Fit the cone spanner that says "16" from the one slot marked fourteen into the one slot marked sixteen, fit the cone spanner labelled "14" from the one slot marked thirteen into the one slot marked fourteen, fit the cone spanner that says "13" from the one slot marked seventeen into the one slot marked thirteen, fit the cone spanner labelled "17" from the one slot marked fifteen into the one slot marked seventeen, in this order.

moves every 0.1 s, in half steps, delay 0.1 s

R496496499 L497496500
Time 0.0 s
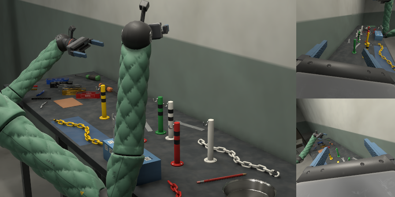C517 R499566653516507598598489485110e468681566 L435615820578507438439529426110e307683795

R497496500500504503500 L497496500
R498496499501510506500
R501498498500520510500
R503500497499528514500
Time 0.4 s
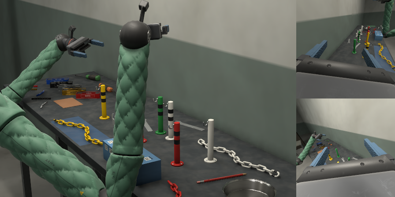C517 R500567653523508597597493478110e467680564 L435615820578507438439529426110e307683795

R503502497497532516500
R501504496498534519500
R501506496498534519500
R501508496499536520500
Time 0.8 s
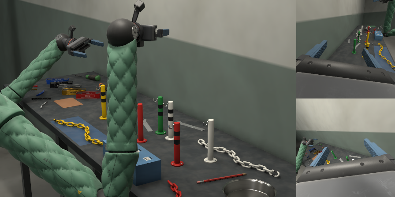C517 R501568652543513589590505456110e467676558 L435615820578507438439529426110e307683795

R499512494499536520500
R498512493498534519500
R496512492498534519500
R495514493498534519494
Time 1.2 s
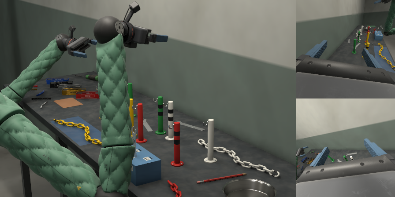C517 R501571651559520578577515438110e467673554 L435615820578507438439529426110e307683795

R495518493498534519500
R493520492498534519494
R493522492498536519500
R492522491498536519493
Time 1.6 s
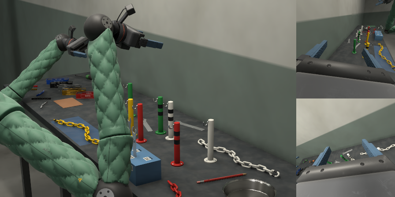C517 R501576650574531559554524419098e470662548 L435615820578507438439529426110e307683795

R492524491498534519500
R489526491499534520494
R488528490499536520500e509420461
R485528490498536519493e504398447
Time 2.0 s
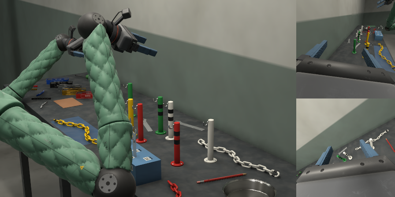C517 R499582648582542539529529409085e472650543 L435615820578507438439529426110e307683795

R485530490498534519500e498384439
R485530490498534519494e499382450
R485534490498534522500e499380463
R482536491498534522493 L497498500
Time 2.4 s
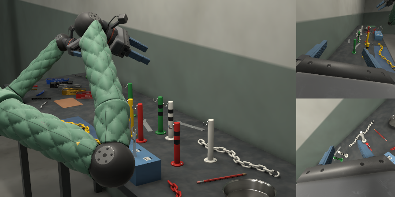C517 R497589646582554518501530405072e472627533 L434615820578507438439529426110e307683795

R482536491498534519500
R480536489498534519494
R480536489498534522500
R480534489499534520493
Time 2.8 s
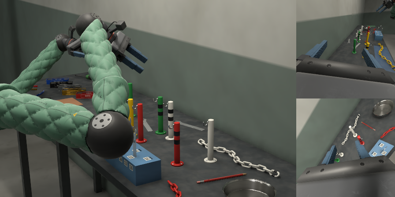C517 R494596645577563500478528407059e472611530 L435615820578507438439529426110e307683795

R479534491499534520500
R479532491499534520494e475346503
R481530492498534522500e468334510
R479528491499536520493e465336521
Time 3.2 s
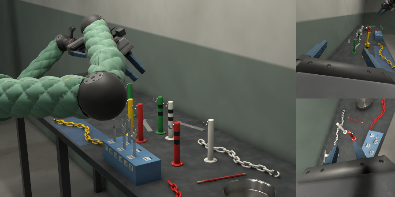C517 R491604643566573482452522415047e469586529 L435615820578507438439529426110e307683795

R478530492499534520500e469356532
R481530492499534520494e467364540
R481528492499534520500e468372549
R481526492499534520493e468380556
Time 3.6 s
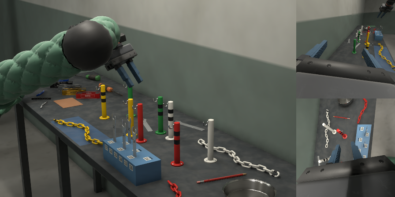C517 R487611641549581467430513430034e461556533 L435615820578507438439529426110e307683795

R481522495499534520500e471388561
R481522495499534520500e480410563
R480538496500526516500e501456550
R477564497501516508500e525500536
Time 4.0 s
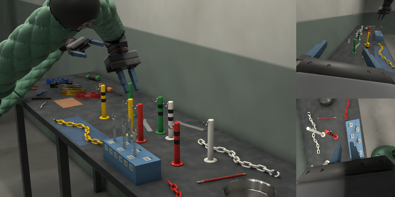C517 R483618641527586456413501450027e454532544 L434615820578507438439529426110e307683795

R480570496
R487552497
R491534498
R493520499
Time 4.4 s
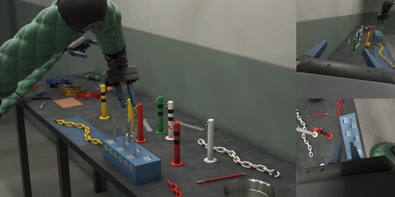C517 R481630640524586456412500452027e458535547 L435615820578507438439529426110e307683795

R496510499
hold
hold
hold
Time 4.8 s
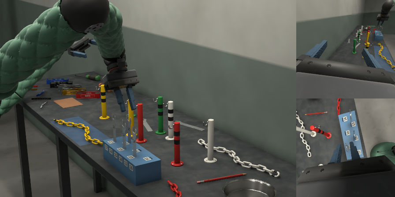C517 R481632640524586456412500452027e459536547 L435615820578507438439529426110e307683795

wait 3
R496494499
R496492499
hold
hold
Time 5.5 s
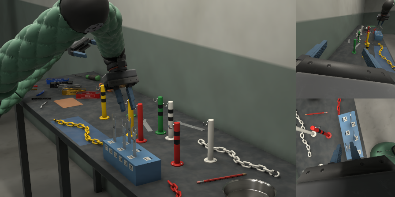C517 R481631640524587456412500452027e459536547 L435615820578507438439529426110e307683795

hold
R497514500499500502500
R497530500
R497548500
R496556502
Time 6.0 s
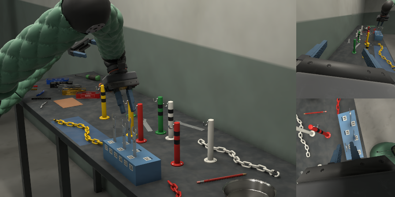C517 R481636640524586456412499452027e461537549 L435615820578507438439529426110e307683795

R496558502
R497552500
R496542499
R497532497
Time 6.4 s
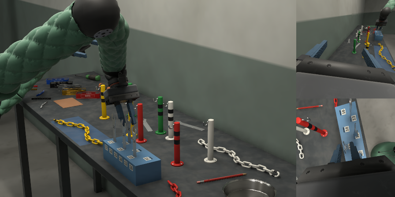C517 R481648641524586455412499452027e466541553 L435615820578507438439529426110e307683795

R497516500
hold
hold
R497494497500500500474
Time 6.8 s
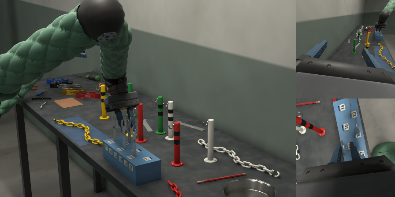C517 R481652641524586456412499452027e467542554 L435615820578507438439529426110e307683795

hold
hold
hold
hold
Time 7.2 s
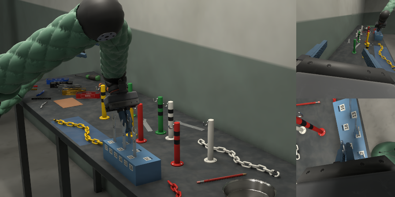C517 R481651641524586456412500452002e467542554 L435615820578507438439529426110e307683795

hold
R496480499
R496464499
R496446499
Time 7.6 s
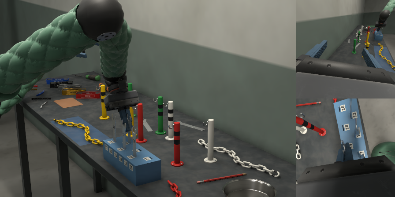C517 R481649641524586456412500452002e467542554 L435615820578507438439529426110e307683795

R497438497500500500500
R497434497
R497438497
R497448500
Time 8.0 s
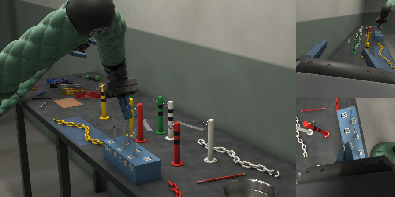C517 R481636641524587456412500452002e461537549 L434615820578507438439529426110e307683795

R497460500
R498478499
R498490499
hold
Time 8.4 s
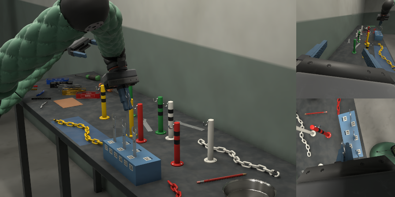C517 R481632641524587456412499452002e459535548 L435615820578507438439529426110e307683795

hold
R507496482
R519496461
R533498434502500501500e475516449
R543496414e460506442
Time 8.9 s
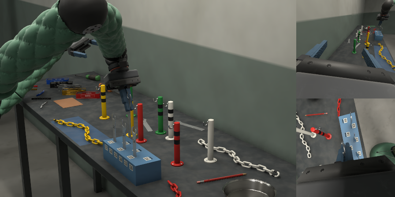C517 R483632637523587456412499452002e457537543 L435615820578507438439529426110e307683795

R548494405501500498500e452502438
R548496405e452500445
R545498413e457496458
R539498426500500500500e466496472
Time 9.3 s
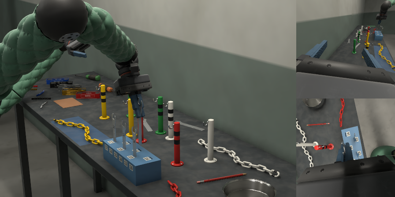C517 R492632619523587457412500452002e446538529 L434615820578507438439529426110e307683795

R527500450
R516504467
R505510484
R501512493
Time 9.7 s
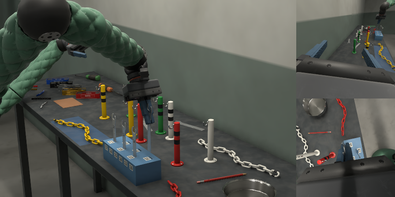C517 R499633608523588458412500452002e439536523 L434615820578507438439529426110e307683795

R498508496
hold
hold
hold
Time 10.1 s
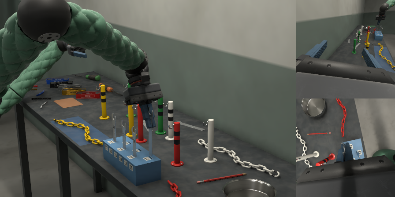C517 R499635606523588457412500452002e439537523 L435615820578507438439529426110e307683795

R497496500
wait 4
R497498500
R497502500
R499504502
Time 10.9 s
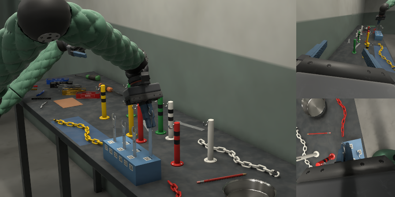C517 R499635607523588457412500452002e439537523 L435615820578507438439529426110e307683795

R499506502
R497506500
R496506499
R496496499
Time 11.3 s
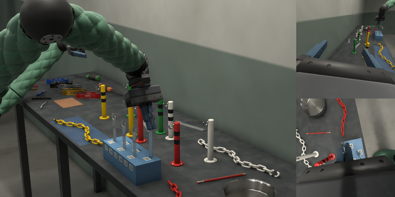C517 R500637607523587457412500452002e440538524 L435615820578507438439529426110e307683795

hold
R498496499
hold
hold
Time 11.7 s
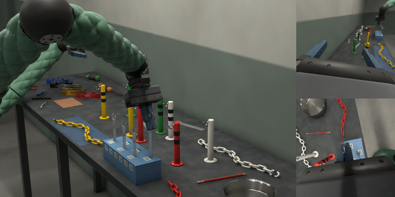C517 R500637607523588457412500452002e440538524 L435615820578507438439529426110e307683795

hold
hold
R497494497
R497492497
R497496497
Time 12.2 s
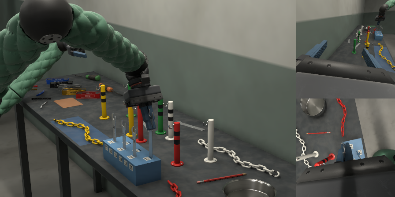C517 R500637607523588457412500452002e440538523 L435615820578507438439529426110e307683795

R497502500
R497506500
R497504500
hold
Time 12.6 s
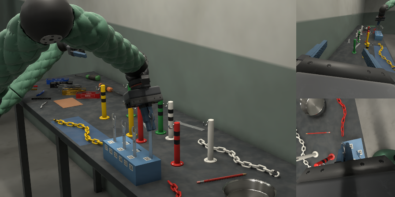C517 R500638607523587457412500452002e440538524 L435615820578507438439529426110e307683795

R496498499
hold
hold
R497514500
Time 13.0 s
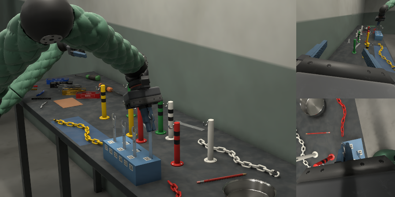C517 R499638606523587457412500452002e440538524 L435615820578507438439529426110e307683795

R497530500
R497544500
R497546500
R497542500
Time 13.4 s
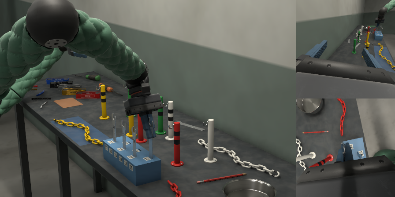C517 R500647607523587457412500452002e445542525 L435615820578507438439529426110e307683795

R496532499
R496520499
R497512500
R497504500
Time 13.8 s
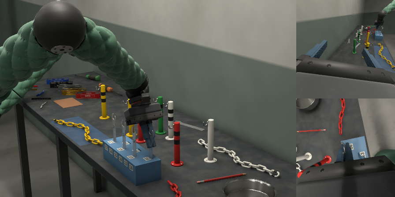C517 R499652606523587457412500452002e447544525 L435615820578507438439529426110e307683795

hold
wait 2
R498496499500500500500
hold
hold
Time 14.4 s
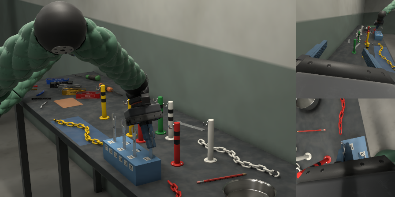C517 R499652607523587457412500452002e447544525 L435615820578507438439529426110e307683795

hold
R496498499500500500524
hold
hold
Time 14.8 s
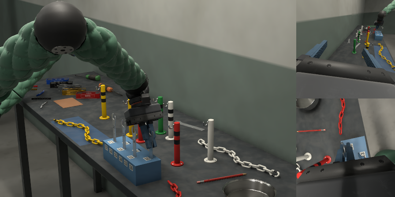C517 R499652607523587457412499452018e447544525 L435615820578507438439529426110e307683795

hold
hold
hold
R497480500501500498500
